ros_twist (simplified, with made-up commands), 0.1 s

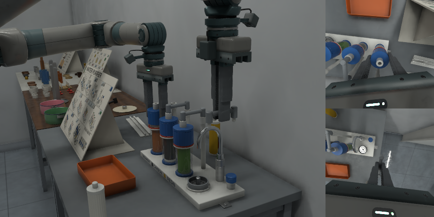R 694 -197 254, 0 0 -100, 30 -95 0, 10. L 597 177 151, 0 0 -100, -53 85 0, 57. Base. Camera 476 -868 468, 13 95 -27, 99 -15 -4

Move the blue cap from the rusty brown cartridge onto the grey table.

right_twist: {linear: {x: 0.000, y: 0.000, z: 0.000}, angular: {x: 0.00, y: 0.00, z: 0.00}}
right_gripper: {position: 0.000}
left_twist: {linear: {x: -0.005, y: -0.004, z: 0.003}, angular: {x: 0.00, y: 0.00, z: 1.03}}
left_gripper: {position: 0.047}
cmd_vel: {linear: {x: 0.000, y: 0.000}, angular: {z: 0.00}}
